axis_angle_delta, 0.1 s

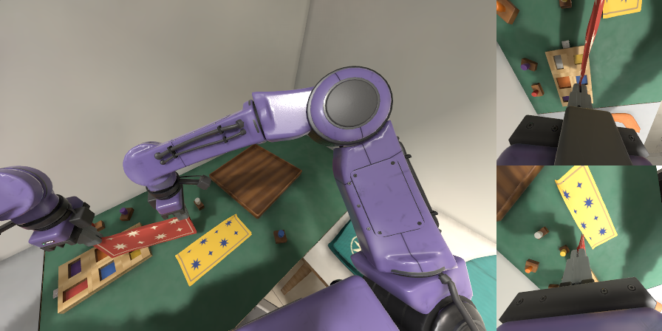R 404 80 183, 1 -1 -100, -100 0 -1, 2. L 404 301 182, 0 0 -100, -100 0 0, 2. Base. Camera 126 -24 618, 66 -22 -72, -32 -95 0

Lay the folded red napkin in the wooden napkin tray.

right position: 4.1 -3.9 0.0; rotation: -0.07 -0.85 0.52 4.8; gripper: 0.0
left position: 2.9 -4.2 0.0; rotation: -0.07 -0.85 0.52 4.8; gripper: 0.0
base: 0.0 0.0 0.0
